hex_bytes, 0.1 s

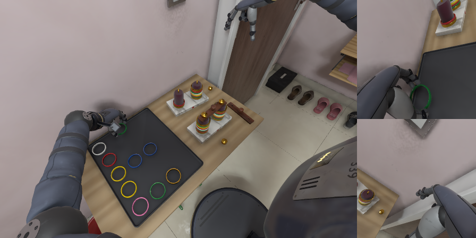R 225 322 630, 0 100 0, -65 0 76, 96, tips 15 -12 123, 24 105 124, 6 106 125, -10 40 66, -22 39 60. L -274 585 371, 1 100 1, -20 1 -98, 53, tips 15 -11 124, 24 -78 125, 6 -79 125, -10 -40 62, -21 -39 55. Base. Camera 645, -3 82 57, 100 3 0

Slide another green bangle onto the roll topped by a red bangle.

8008008008008008000008008008008008008008008008008008008008008008008D674578481080878E9B1800800800800800800800800800800800800800800800800800800
